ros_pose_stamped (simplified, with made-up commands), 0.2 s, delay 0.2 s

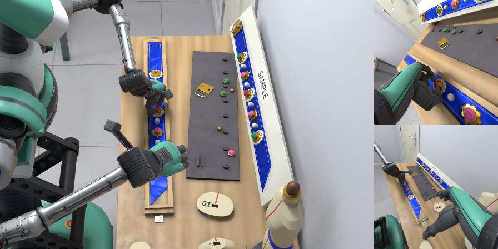R 391 -242 277, -21 37 -91, 80 60 6, 96, tips 15 -12 123, 21 106 124, 4 106 125, -13 107 122, -28 104 102. L 400 199 28, 0 0 -100, -47 -88 0, 7, tips 18 -31 107, 19 -61 108, 7 -45 63, -10 -43 56, -22 -42 51. Base. Camera 394 -1116 1305, 6 70 -71, 100 -6 2
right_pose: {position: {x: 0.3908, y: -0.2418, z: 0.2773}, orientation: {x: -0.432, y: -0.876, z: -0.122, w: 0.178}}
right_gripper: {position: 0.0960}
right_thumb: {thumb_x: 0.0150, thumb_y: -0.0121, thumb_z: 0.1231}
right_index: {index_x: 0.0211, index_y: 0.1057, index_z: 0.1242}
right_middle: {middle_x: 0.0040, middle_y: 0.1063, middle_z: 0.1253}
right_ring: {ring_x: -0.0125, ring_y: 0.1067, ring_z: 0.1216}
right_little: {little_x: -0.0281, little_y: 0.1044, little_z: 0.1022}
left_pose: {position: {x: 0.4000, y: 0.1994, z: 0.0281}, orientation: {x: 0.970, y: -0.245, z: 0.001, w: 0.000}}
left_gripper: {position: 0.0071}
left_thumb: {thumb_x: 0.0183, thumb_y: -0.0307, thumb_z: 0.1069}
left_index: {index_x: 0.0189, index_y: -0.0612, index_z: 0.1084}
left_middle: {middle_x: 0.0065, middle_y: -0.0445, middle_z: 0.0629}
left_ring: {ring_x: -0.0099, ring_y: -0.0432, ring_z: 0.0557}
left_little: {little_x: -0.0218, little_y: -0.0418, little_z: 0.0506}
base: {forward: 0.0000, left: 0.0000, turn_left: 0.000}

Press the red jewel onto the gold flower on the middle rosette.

right_pose: {position: {x: 0.3911, y: -0.2417, z: 0.2773}, orientation: {x: -0.432, y: -0.876, z: -0.121, w: 0.178}}
right_thumb: {thumb_x: 0.0149, thumb_y: -0.0120, thumb_z: 0.1231}
left_pose: {position: {x: 0.4004, y: 0.1998, z: 0.0174}, orientation: {x: 0.970, y: -0.244, z: 0.001, w: 0.000}}
left_gripper: {position: 0.0000}
left_thumb: {thumb_x: 0.0206, thumb_y: -0.0575, thumb_z: 0.0896}
left_index: {index_x: 0.0239, index_y: -0.0351, index_z: 0.0885}
left_middle: {middle_x: 0.0065, middle_y: -0.0445, middle_z: 0.0639}
left_ring: {ring_x: -0.0100, ring_y: -0.0426, ring_z: 0.0558}
left_little: {little_x: -0.0218, little_y: -0.0418, little_z: 0.0516}
base: {forward: 0.0002, left: 0.0000, turn_left: 0.000}
